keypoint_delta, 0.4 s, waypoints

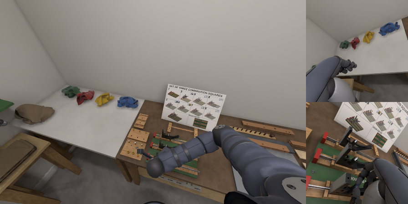R 66 687 256, 4 100 5, 58 -7 81, 0, tips 17 34 106, 19 55 108, 7 44 69, -10 41 61, -21 40 56. L -436 267 141, 0 100 0, 24 0 -97, 96, tips 15 12 123, 21 -106 124, 4 -106 125, -13 -107 122, -28 -104 102. Base. Camera 745, 0 68 74, 100 0 0

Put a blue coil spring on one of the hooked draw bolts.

R500501500497500495504499505t500495500i499505500m500500500r500500500l500500500 L500500500
